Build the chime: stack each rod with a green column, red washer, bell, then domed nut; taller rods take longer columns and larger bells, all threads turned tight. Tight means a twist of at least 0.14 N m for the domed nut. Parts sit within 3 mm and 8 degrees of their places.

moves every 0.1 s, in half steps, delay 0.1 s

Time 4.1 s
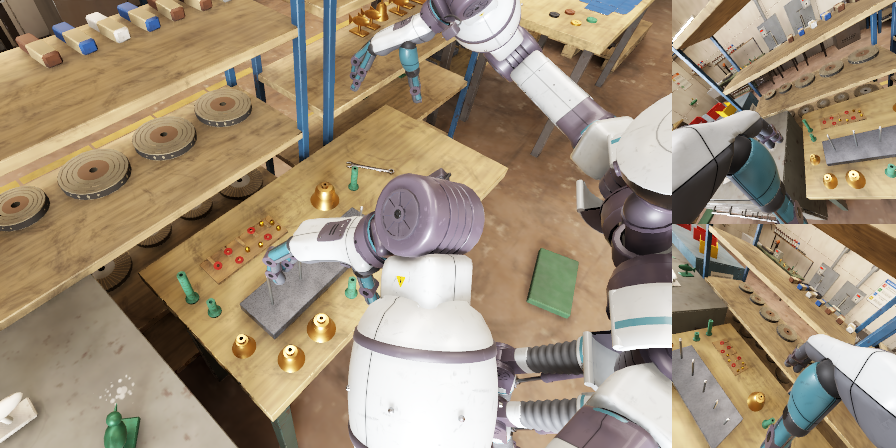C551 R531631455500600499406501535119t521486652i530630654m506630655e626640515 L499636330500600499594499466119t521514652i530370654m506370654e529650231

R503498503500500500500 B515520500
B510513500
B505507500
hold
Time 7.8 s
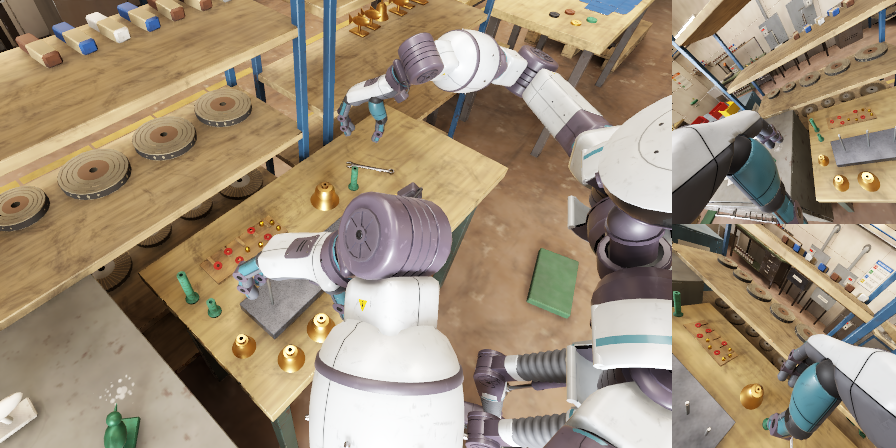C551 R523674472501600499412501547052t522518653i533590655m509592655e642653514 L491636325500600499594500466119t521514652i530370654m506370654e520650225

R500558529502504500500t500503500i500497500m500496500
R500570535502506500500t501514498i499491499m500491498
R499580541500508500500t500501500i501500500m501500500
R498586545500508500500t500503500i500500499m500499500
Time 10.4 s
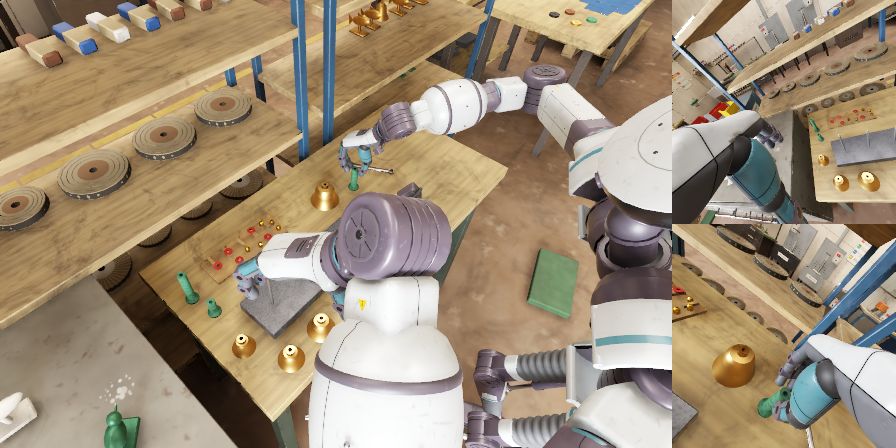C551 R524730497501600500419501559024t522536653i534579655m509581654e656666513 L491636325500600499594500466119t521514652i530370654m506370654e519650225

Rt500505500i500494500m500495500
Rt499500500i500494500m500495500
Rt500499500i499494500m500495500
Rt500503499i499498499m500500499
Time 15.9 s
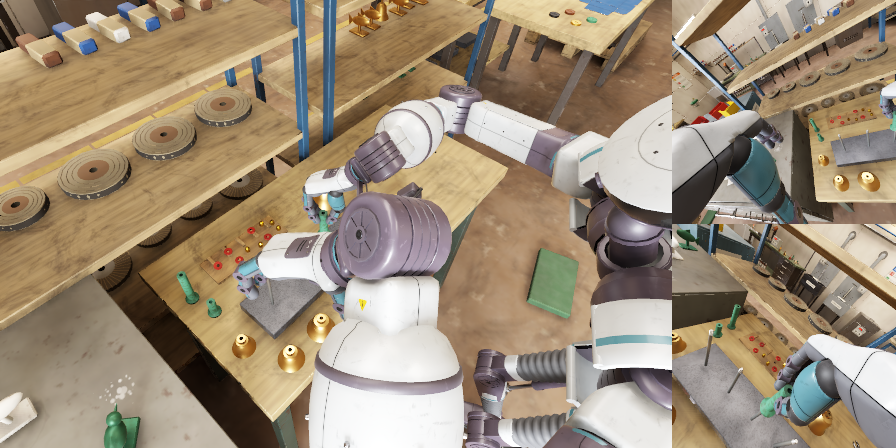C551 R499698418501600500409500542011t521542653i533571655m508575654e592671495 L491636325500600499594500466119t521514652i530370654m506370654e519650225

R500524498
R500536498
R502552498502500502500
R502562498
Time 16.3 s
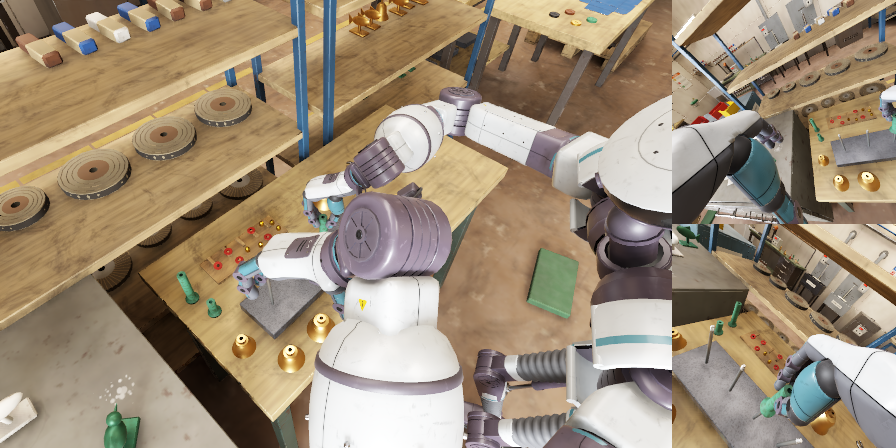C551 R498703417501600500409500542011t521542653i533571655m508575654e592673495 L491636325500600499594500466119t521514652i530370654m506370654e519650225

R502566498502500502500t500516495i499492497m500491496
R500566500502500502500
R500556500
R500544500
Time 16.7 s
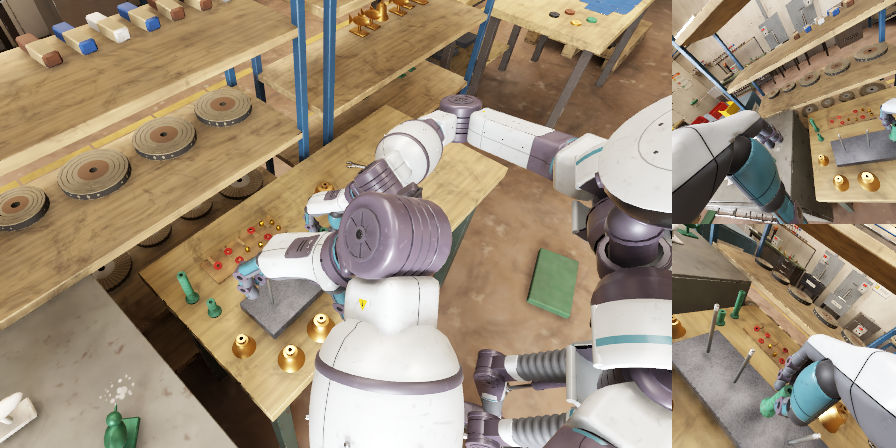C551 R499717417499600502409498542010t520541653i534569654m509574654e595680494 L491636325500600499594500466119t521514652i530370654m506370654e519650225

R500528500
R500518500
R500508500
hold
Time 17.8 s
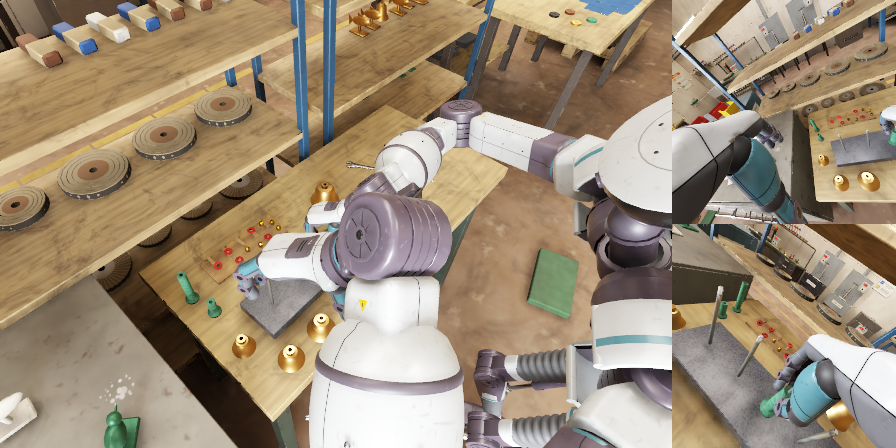C551 R499724417499600502409498542014t520539653i534570654m509576655e597683494 L491636325500600499594500466119t521514652i530370654m506370654e519650225

R500448500t500498500i500503500m500503500
R502426498t500494500i500510500m500507500
R506414493t501490500i500515500m500509500
R511422488t501490500i500514500m500510500
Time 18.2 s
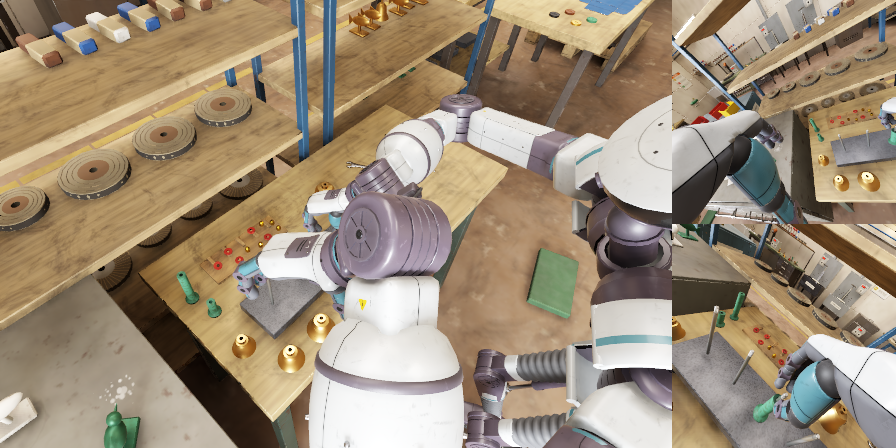C551 R499712417498600502409498542023t520535653i534577654m509581654e595678495 L491636325500600499594500466119t521514652i530370654m506370654e519650225

R520448476500498498500t501494500m500506500
R528480465498496498500
R534512458498496498500
R536534457
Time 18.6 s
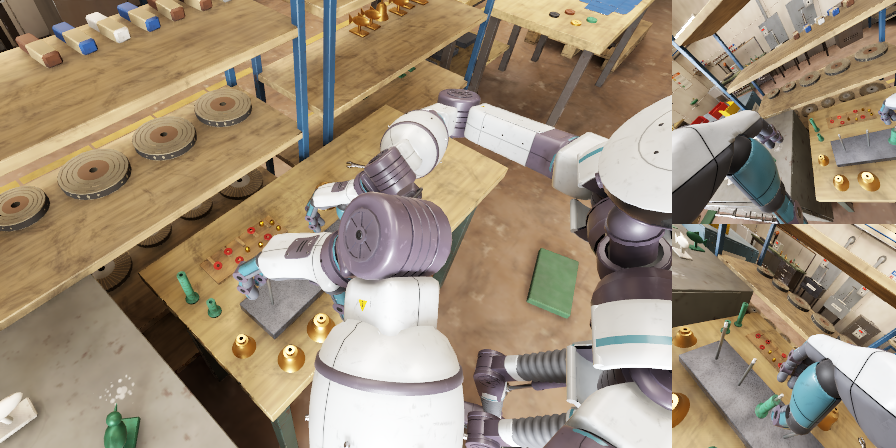C551 R504703411499600501409498540040t521528653i534588654m509589655e592674494 L491636325500600499594500466119t521514652i530370654m506370654e519650225

R531540464500498498500
R524538468500496498500
R526546465
R534558458498496498500
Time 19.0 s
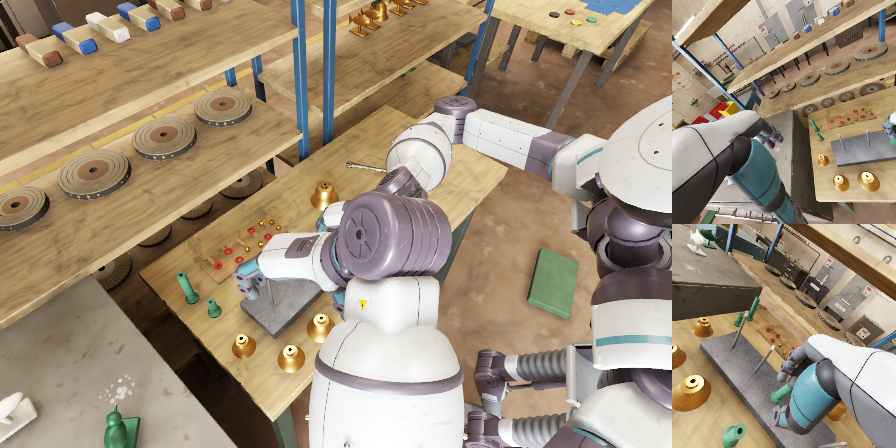C551 R510711404500600501408499539040t521528653i534588654m509589655e590678492 L491636325500600499594500466119t521514652i530370654m506370654e519650225

R536558459
R533552462498496500500
R523536472
R512522484
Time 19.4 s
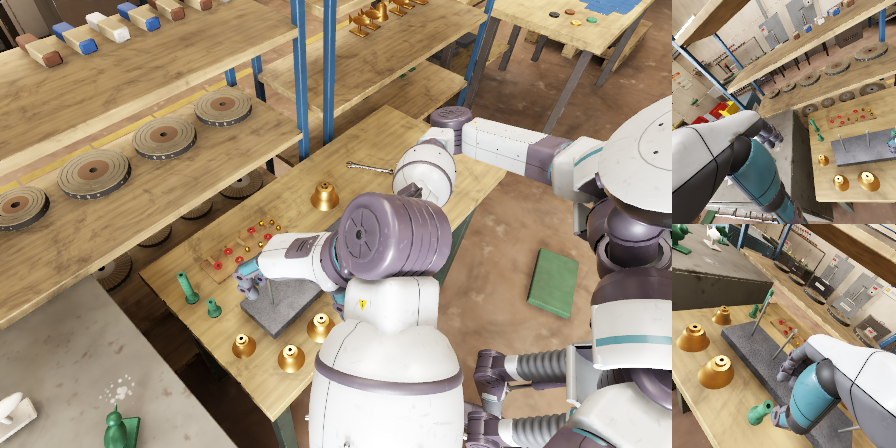C551 R517723395500600500407500536040t521528653i534588654m509589655e590685489 L491636325500600499594500466119t521514652i530370654m506370654e519650225

R506510493
R503506497500500498500
hold
hold
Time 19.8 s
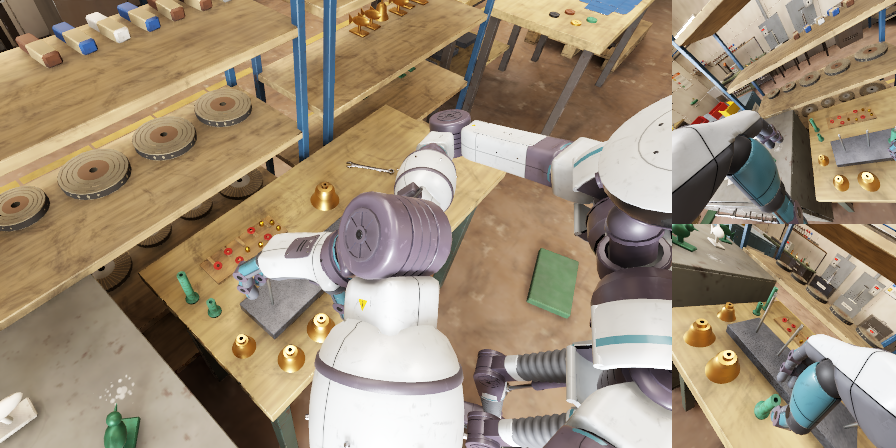C551 R518725394501600501407501536040t521528653i534588654m509589655e590687488 L491636325500600499594500466119t521514652i530370654m506370654e519650225

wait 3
R500510500t500505500i499498501m500496500
R500524500t500506500i499496501m500495500
R500540500t500506500m500495500
R498550500t500505500i500494500m500495500
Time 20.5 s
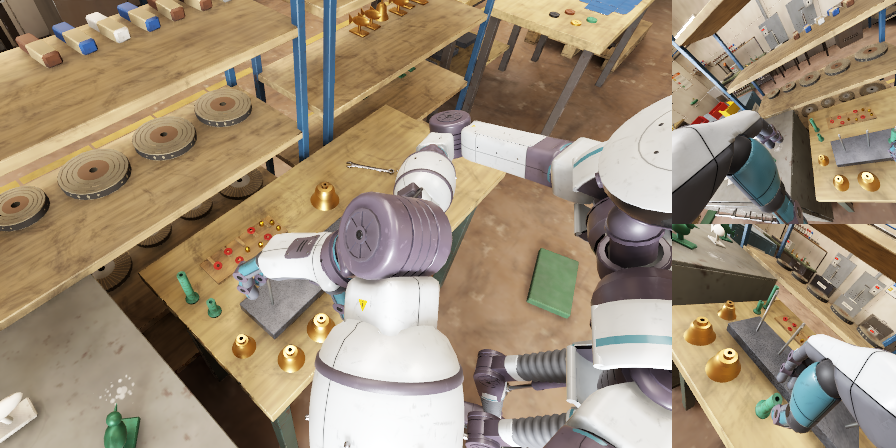C551 R518727394501600501407501536035t521531653i534586655m509586655e590688488 L491636325500600499594500466119t521514652i530370654m506370654e519650225

R498544500500500502500t500504500i500493500m500495500
R500530500t500504500i500493500m500495500
Rt500504500i500493500m500495500
R500502498t500505500i500493500m500495500
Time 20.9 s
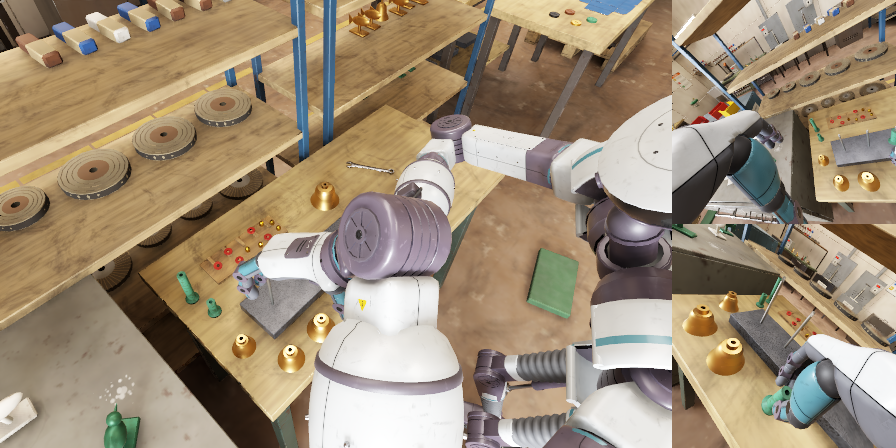C551 R518736394501600501407500536022t522536653i533579655m509580655e592692488 L491636325500600499594500466119t521514652i530370654m506370654e519650225

Rt500500499i500493500m500495500
R500500500t500499500i500493500m500495500
Ri500498499m500495500
Rt500505499i500496498m500499499
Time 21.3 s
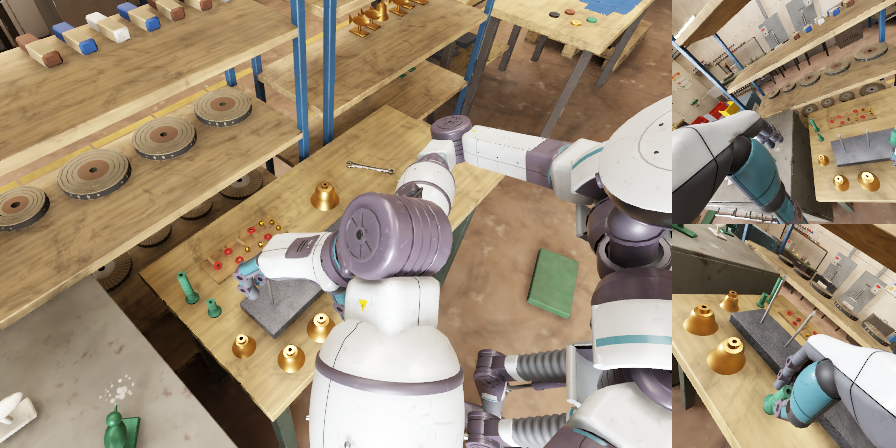C551 R518736393500600501407500536015t521537653i534572656m509574655e592692487 L491636325500600499594500466119t521514652i530370654m506370654e519650225

Rt501513497i499495498m500498498
Rt501515496i499494498m500497497
Rm500495497
Ri498494498m500493498
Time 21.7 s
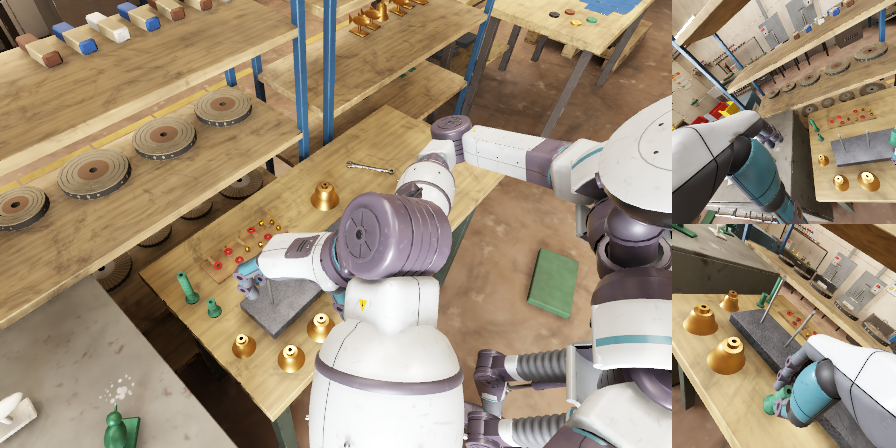C551 R518736394500600501407500536011t521540653i534570655m509574654e593692488 L491636325500600499594500466119t521514652i530370654m506370654e519650225

hold
R500490500
R500476502
R498454508
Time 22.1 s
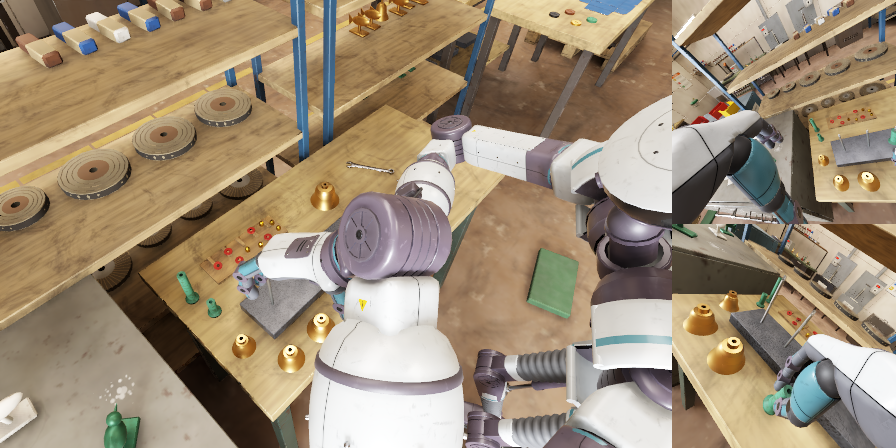C551 R518736394500600501407500536011t521540653i533570655m509573655e592692488 L491636325500600499594500466119t521514652i530370654m506370654e519650225

R498434518t501513497i499493498m499493497
R496422536t501514496i499492497m499493496
R494416554t502516495m499492496
R493424566t502517495i498491497m500491496
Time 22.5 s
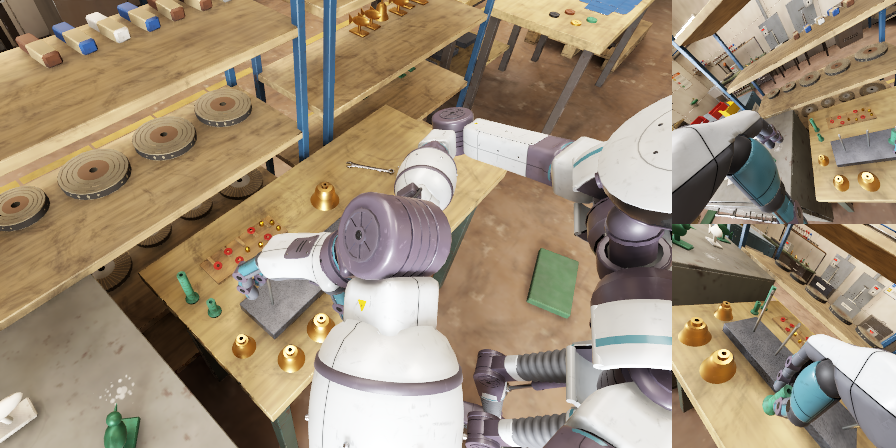C551 R517724397500600500407500536010t521540653i534569655m509573655e592685491 L491636325500600499594500466119t521514652i530370654m506370654e519650225

R493434568i498492497
R493450558t501516495
R493462548
R494466546
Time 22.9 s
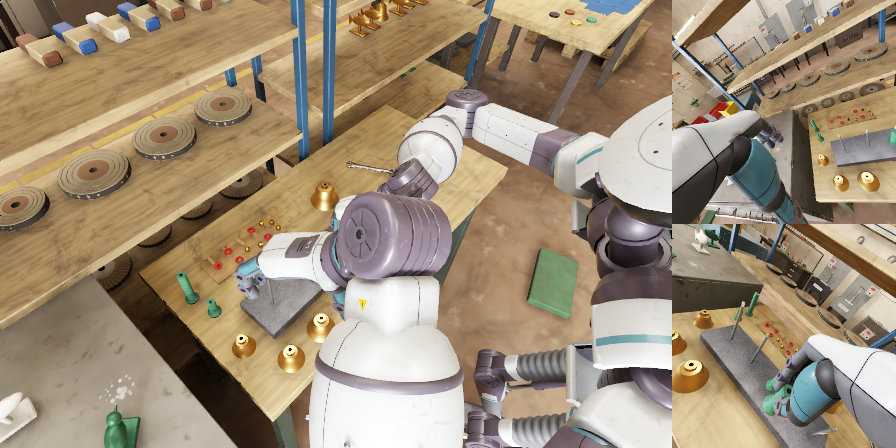C551 R516710411500600500407500536010t522541653i534569655m509573654e600676498 L491636325500600499594500466119t521514652i530370654m506370654e520650225

R492464552
R492462564
R492462574500502498500
R493474566
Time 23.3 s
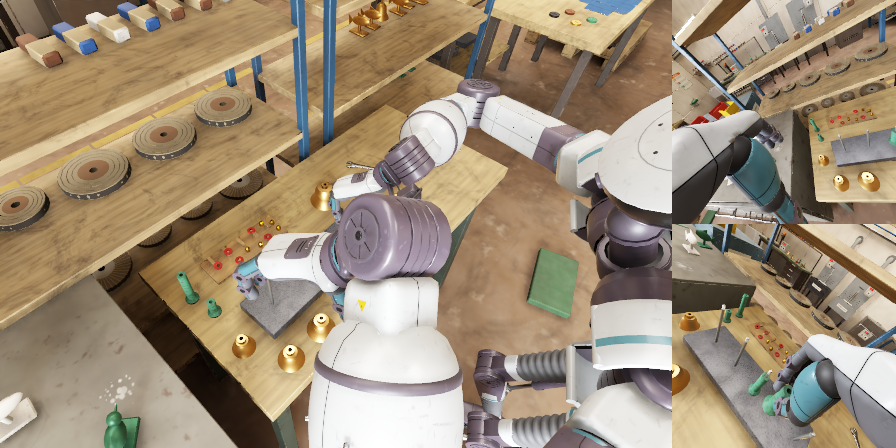C551 R515702422500600500407500536010t522541653i534569655m509573654e608670503 L491636325500600499594500466119t521514652i530370654m506370654e520650225

R492490552
R495504530
R499510514
R499510504
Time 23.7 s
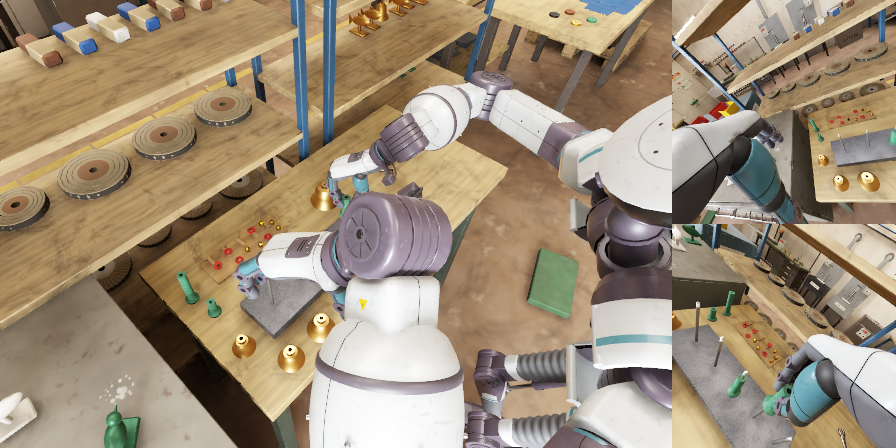C551 R513699433501600500407501537010t522541653i534569655m509573654e615667506 L491636325500600499594500466119t521514652i530370654m506370654e519650225

hold
R500500500
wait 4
R498500500
R496504499
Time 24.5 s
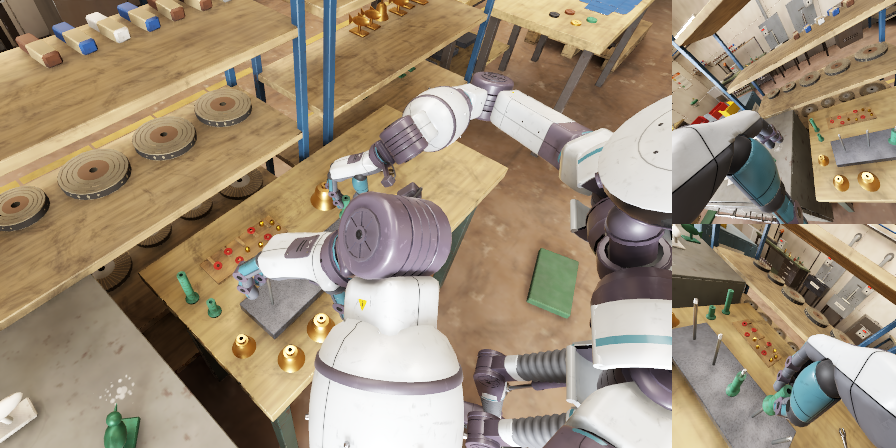C551 R513701434501600500407501537010t522541653i534569655m509573654e616668507 L491636325500600499594500466119t521514652i530370654m506370654e519650225

R494506499
R496506499
R500506500i498493498m499491496
R502508498
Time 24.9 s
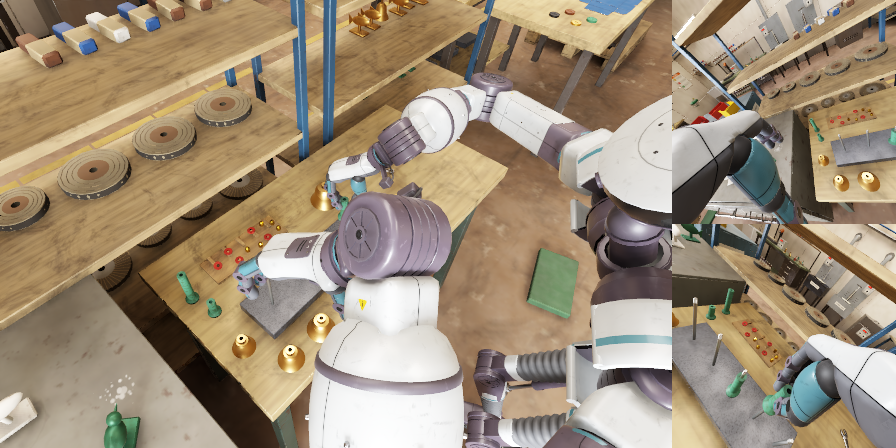C551 R512702434501600500407501537010t522541653i534569655m509573654e615669506 L491636325500600499594500466119t521514652i530370654m506370654e519650225

R502508498
R500510500
R500510502
R500508500
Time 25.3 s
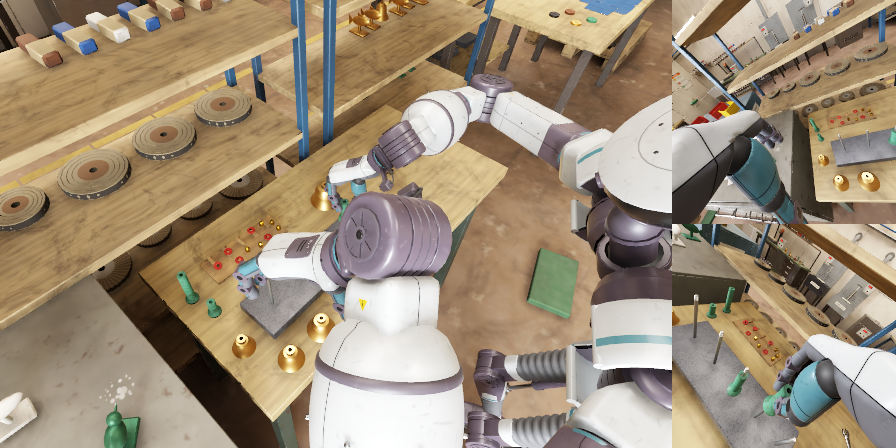C551 R513704434501600500407501537010t522541653i534569655m509573654e616670506 L491636325500600499594500466119t521514652i530370654m506370654e519650225

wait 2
R500498500
hold
R500502500
R500508500
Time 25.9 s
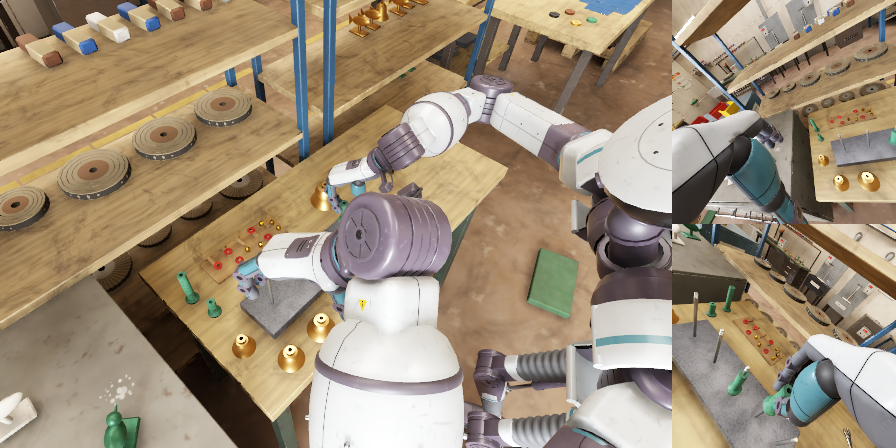C551 R513706434501600500407501537010t522541653i534569655m509573654e616670506 L491636325500600499594500466119t521514652i530370654m506370654e519650225

R500520500502500502500
R502536500
R502554500501500504500
R502566500501500504500
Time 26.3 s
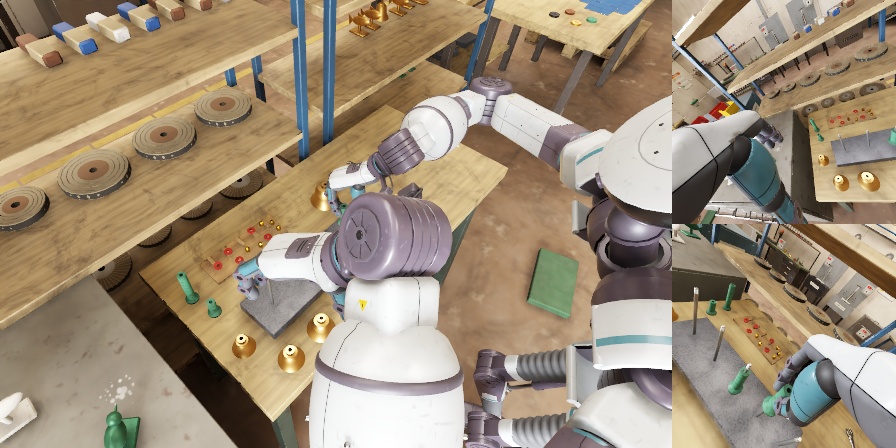C551 R513710434500600501407500537010t522541653i534569655m509573654e617672506 L491636325500600499594500466119t521514652i530370654m506370654e519650225

R502570500t500516495
R500562500
R498548500
R498530500
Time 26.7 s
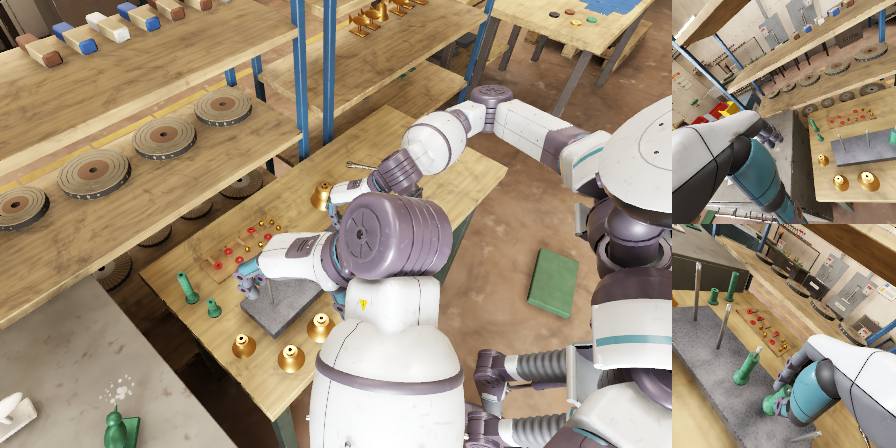C551 R513724434499600501407498537010t522540653i534569655m509572654e620678506 L491636325500600499594500466119t521514652i530370654m506370654e519650225

R500516500
hold
hold
Rt499514496i499495498m500494497 L495502493500498500500e509494488
